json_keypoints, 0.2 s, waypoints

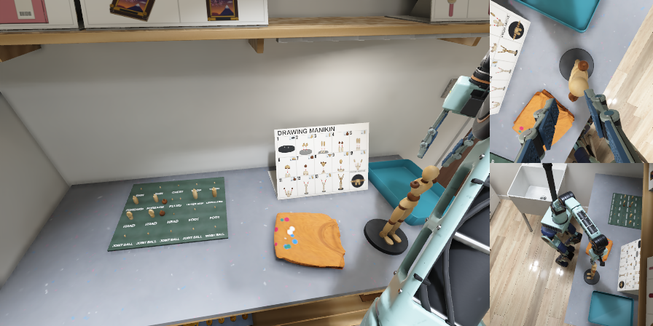R 480 -337 1160, 2 1 -100, -63 -78 -2, 42. Base. Head 3 39. Camera 6 139 1493, 78 4 -63, 5 -100 0
{"arm": {"points": [477.2, -337.4, 1279.8, 499.3, -312.4, 1160.5, 460.4, -360.7, 1159.3]}, "base": [0.0, 0.0, 0.000], "head": [0.050, 0.680]}

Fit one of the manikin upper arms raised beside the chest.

{"arm": {"points": [484.8, -292.1, 1282.7, 505.7, -271.4, 1163.6, 475.6, -312.5, 1162.1]}, "base": [-0.2, -0.1, 0.000], "head": [0.052, 0.680]}
